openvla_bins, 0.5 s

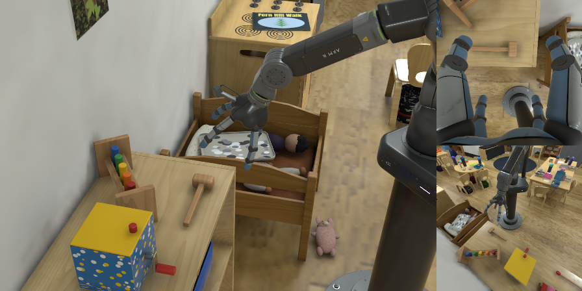R 33 -15 1404, -41 64 65, 79 -11 61, 150, tips 0 -86 147, 86 0 147, 0 86 147, -86 0 147. Camera 1007, 0 -81 -59

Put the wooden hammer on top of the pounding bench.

118 138 145 128 128 128 235 128 136 128 120 128 128 128 120 128 136 128 128
